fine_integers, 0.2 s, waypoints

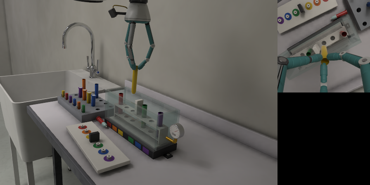R 522 -415 254, 0 0 -100, 97 26 0, 11, tips 0 -10 199, 11 7 199, -12 7 199. Base. Camera -109 -895 411, 77 56 -30, 60 -80 5
52165,-41538,25393,19119,24919,-44,1147,0,-959,19915,1113,728,19914,-1163,687,19941,0,0,0

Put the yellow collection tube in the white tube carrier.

52104,-41519,24869,19128,24828,36,0,0,-311,19748,245,271,19614,-215,130,19618,6,4,0
